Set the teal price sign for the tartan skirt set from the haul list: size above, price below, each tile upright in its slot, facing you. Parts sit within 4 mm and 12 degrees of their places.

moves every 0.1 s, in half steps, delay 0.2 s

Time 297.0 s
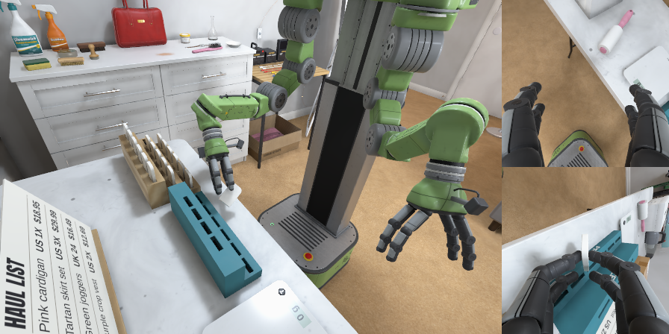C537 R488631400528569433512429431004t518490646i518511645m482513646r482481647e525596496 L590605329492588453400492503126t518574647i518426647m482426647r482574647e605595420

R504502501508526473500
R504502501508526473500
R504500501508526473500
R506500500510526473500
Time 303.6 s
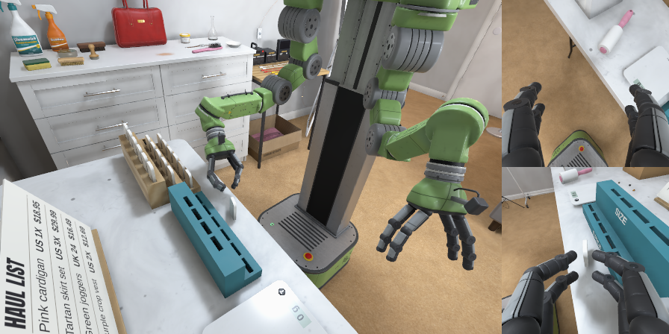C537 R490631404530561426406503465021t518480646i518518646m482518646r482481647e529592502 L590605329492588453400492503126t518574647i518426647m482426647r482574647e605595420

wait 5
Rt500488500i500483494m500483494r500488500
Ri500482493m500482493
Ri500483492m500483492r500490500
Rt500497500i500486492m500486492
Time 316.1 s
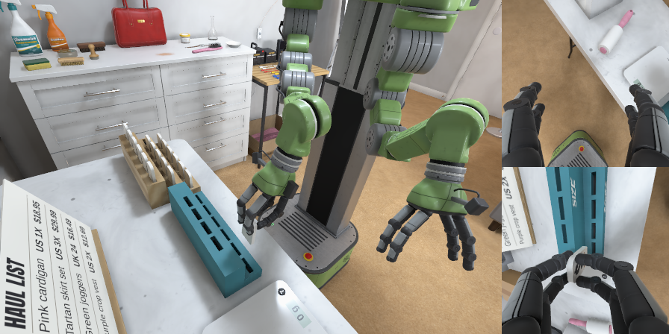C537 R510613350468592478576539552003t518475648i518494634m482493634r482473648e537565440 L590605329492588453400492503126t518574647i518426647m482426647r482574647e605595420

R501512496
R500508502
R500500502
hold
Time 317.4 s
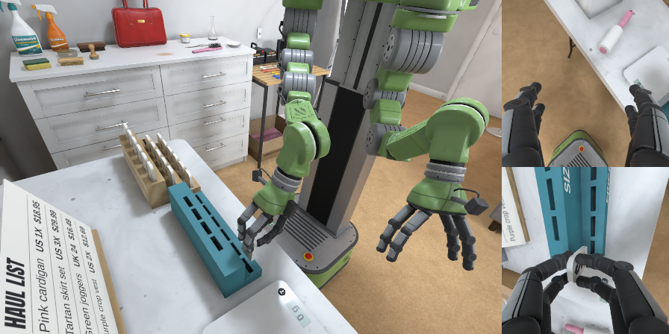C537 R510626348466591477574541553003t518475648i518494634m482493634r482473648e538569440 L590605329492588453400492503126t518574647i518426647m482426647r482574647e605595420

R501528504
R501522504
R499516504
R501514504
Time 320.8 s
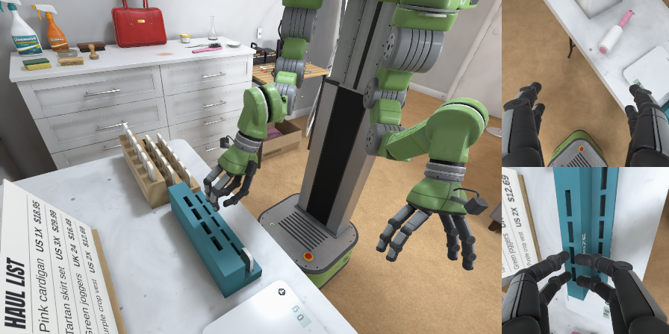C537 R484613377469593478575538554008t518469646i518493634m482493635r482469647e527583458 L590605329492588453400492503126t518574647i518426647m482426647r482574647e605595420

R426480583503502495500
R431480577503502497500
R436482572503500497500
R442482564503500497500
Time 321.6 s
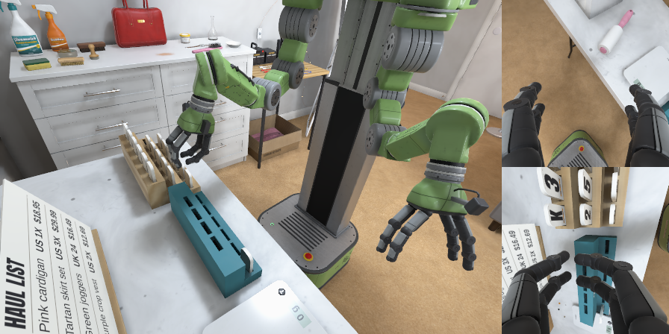C537 R459606405473594480577534554008t518469646i518493634m482493635r482469647e515584472 L590605329492588453400492503126t518574647i518426647m482426647r482574647e605595420

R467492539502500500500
R472498534
R474502529
R480508526
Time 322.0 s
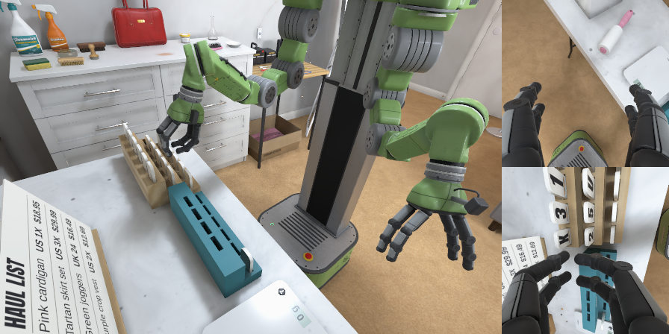C537 R452605412473595481578533554008t518469646i518493634m482493635r482469647e512584475 L590605329492588453400492503126t518574647i518426647m482426647r482574647e605595420

R485514520
R491518513
R496516507
R499510504
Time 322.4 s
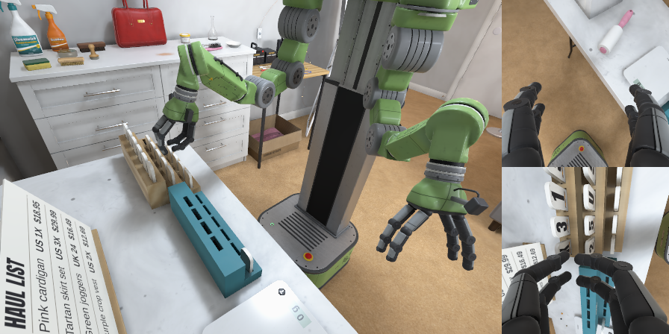C537 R449608415473595481578533554008t518469646i518493634m482493635r482469647e511586477 L590605329492588453400492503126t518574647i518426647m482426647r482574647e605595420

hold
hold
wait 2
R500510502
R502522500
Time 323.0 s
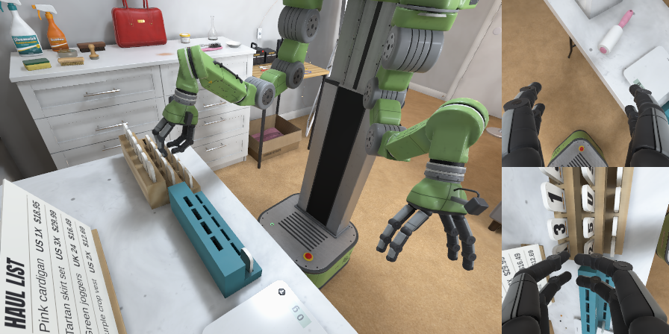C537 R449609416473595482578533554008t518469646i518493634m482493635r482469647e511586478 L590605329492588453400492503126t518574647i518426647m482426647r482574647e605595420

R502540500
R502552500
R500558502
R500554500
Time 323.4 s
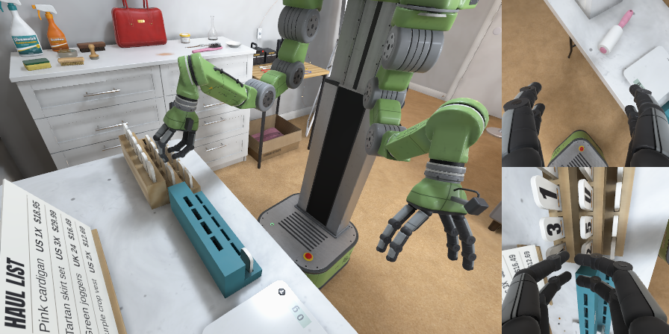C537 R449617415473595482578532554008t518469646i518493634m482493635r482469647e512590479 L590605329492588453400492503126t518574647i518426647m482426647r482574647e605595420

R500546500
R500538502
R500526502
R500514502
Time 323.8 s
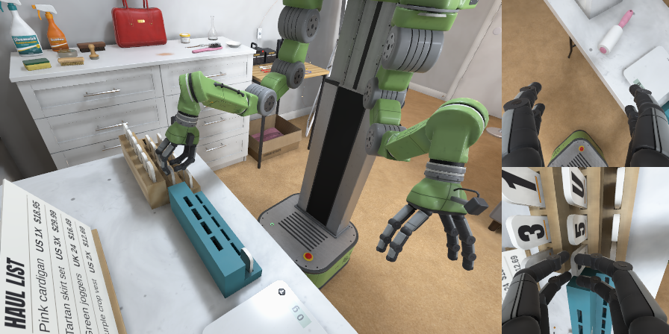C537 R449628415473595482578532554008t518469646i518493634m482493635r482469647e514594481 L590605329492588453400492503126t518574647i518426647m482426647r482574647e605595420

hold
hold
hold
Rt500503501i500498499m500499499r500502501
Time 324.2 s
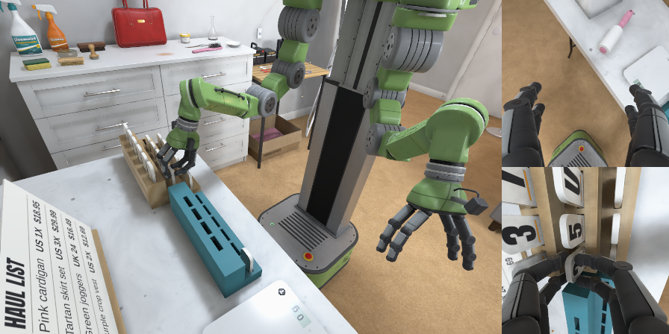C537 R449629415473595482578533554006t518471647i518492634m482493635r482470647e514595481 L590605329492588453400492503126t518574647i518426647m482426647r482574647e605595420

hold
Rt500503501i500499499
Rt500504500m500499498r500503500
Rt500504500i500499499m500499499r500504500
Rt500505500i500499498
Ri500498498r500504500
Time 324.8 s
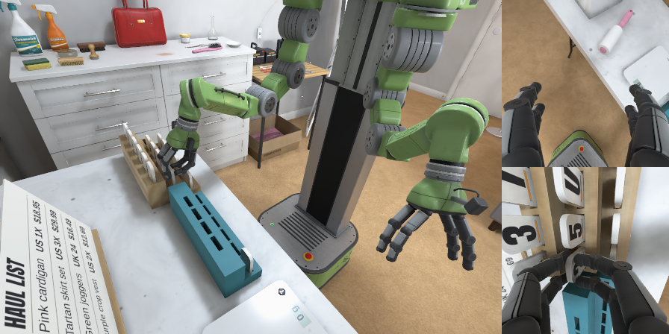C537 R449629415473595482578533554003t518474648i518493633m482492634r482472648e514595481 L590605329492588453400492503126t518574647i518426647m482426647r482574647e605595420

R500500502i500497498m500499499
Rm500498498r500504499
hold
Rm500497497
hold
R500498502
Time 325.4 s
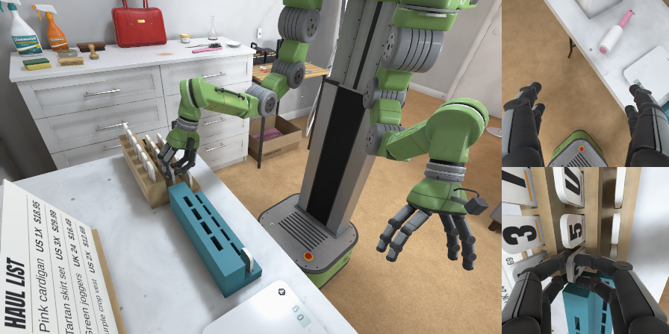C537 R449629415473595482578533554003t518473648i518493633m482492633r482473648e514595481 L590605329492588453400492503126t518574647i518426647m482426647r482574647e605595420

R500488502
R500474502
R505452497
R512436491
R527434477
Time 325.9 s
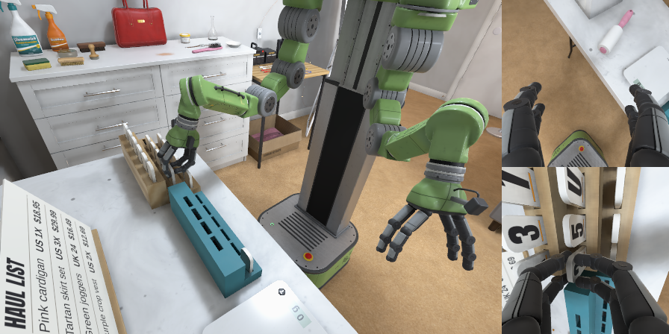C537 R449626415473595482578533554003t518473648i518493633m482492633r482473648e513593480 L590605329492588453400492503126t518574647i518426647m482426647r482574647e605595420

R541448459
R559466440498500500500
R572482428
R581490422499500502500e528494458 Le500498498
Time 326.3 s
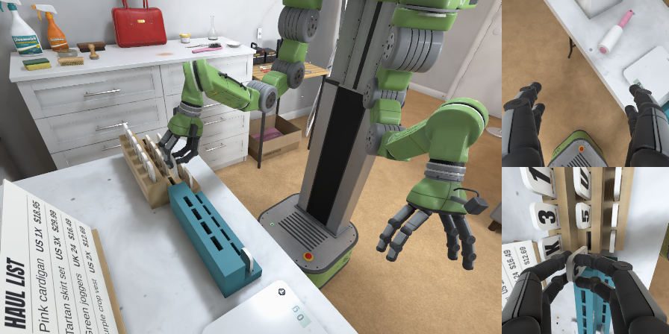C537 R455614408473594481578533554003t518473648i518493633m482492632r482473648e515588474 L590605329492588453400492503126t518574647i518426647m482426647r482574647e605595420

R581494422497500503500
R578492425497500503500
R572492428497500503500
R568492433497500503500
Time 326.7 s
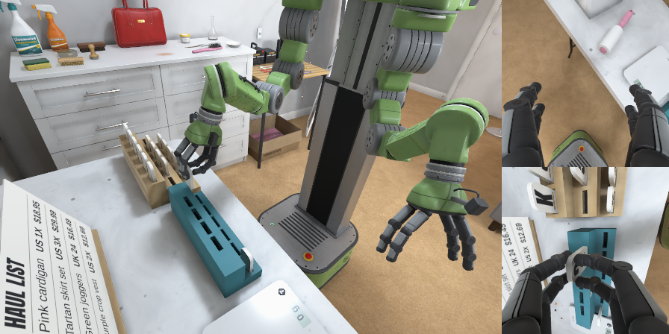C537 R471612392471594480577535553003t518473648i518493633m482492632r482473648e521586466 L590605329492588453400492503126t518574647i518426647m482426647r482574647e605595420

R563494439497500503500
R558494444497500503500
R555494447
R550494452
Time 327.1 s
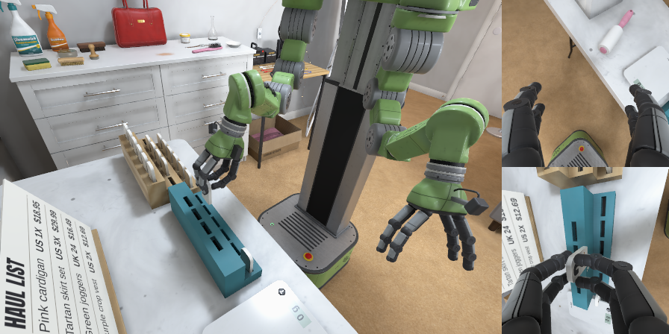C537 R485611377469593479576537553003t518473648i518493633m482492632r482473648e527582458 L590605329492588453400492503126t518574647i518426647m482426647r482574647e605595420

R545494458496500501500
R539498465
R535500468
R530502472
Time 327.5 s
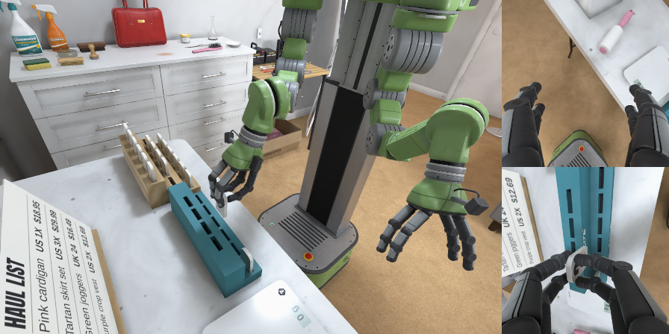C537 R495611366468592478576539552003t518473648i518493633m482492632r482473648e531577452 L590605329492588453400492503126t518574647i518426647m482426647r482574647e605595420

R525506477
R520512482
R515516488
R511520493
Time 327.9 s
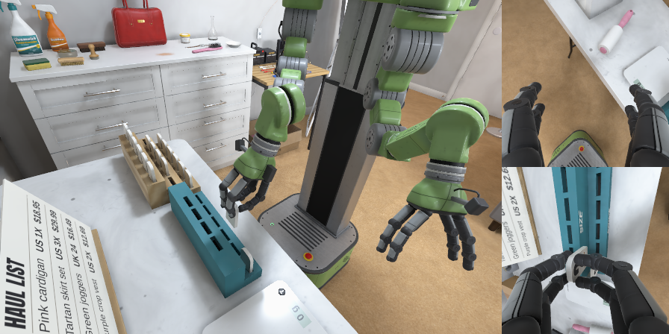C537 R501612361468592478576539552003t518473648i518493633m482492632r482473648e533575448 L590605329492588453400492503126t518574647i518426647m482426647r482574647e605595420

R506514499
R502510501
hold
hold
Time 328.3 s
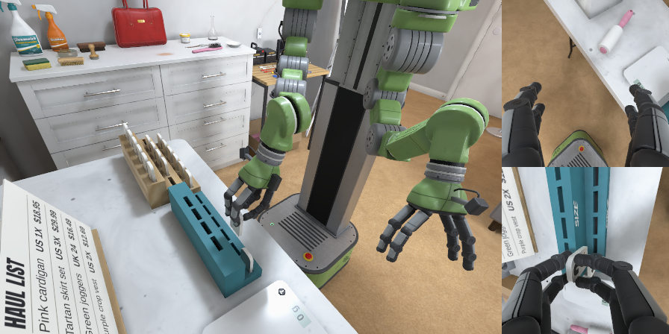C537 R502616359468592478576539552003t518473648i518493633m482492632r482473648e534576448 L590605329492588453400492503126t518574647i518426647m482426647r482574647e605595420

hold
hold
R500508502499498504500
R500520500500498506500
R502536500500498506500
